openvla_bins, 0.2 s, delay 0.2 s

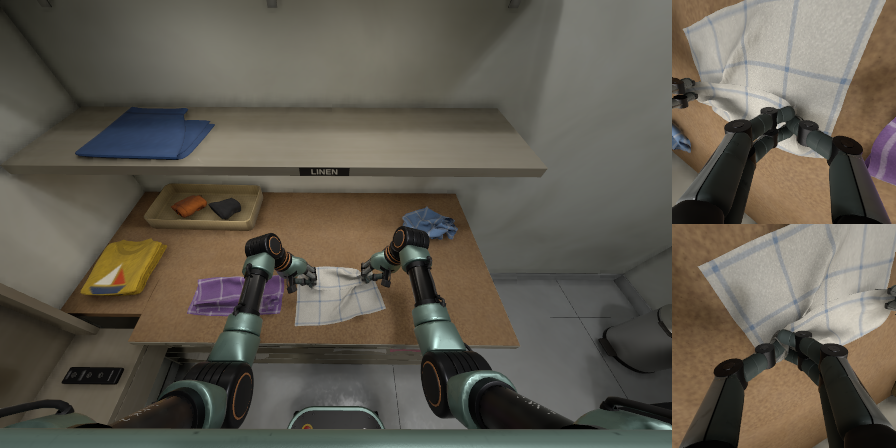R 106 174 828, -37 55 75, -92 -32 -22, 0, tips 0 -7 145, 12 1 145, -12 5 146. L -81 185 820, 44 52 73, -89 37 27, 0, tips 0 11 143, 12 3 144, -12 4 144. Base. Head 0 50. Camera 1593, 0 -64 -77

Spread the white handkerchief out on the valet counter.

129 134 127 128 128 128 0 128 128 128 128 128 128 128 128 128 128 136 126 128 128 128 0 128 128 128 128 128 128 128 128 128 128 128 128 128 128
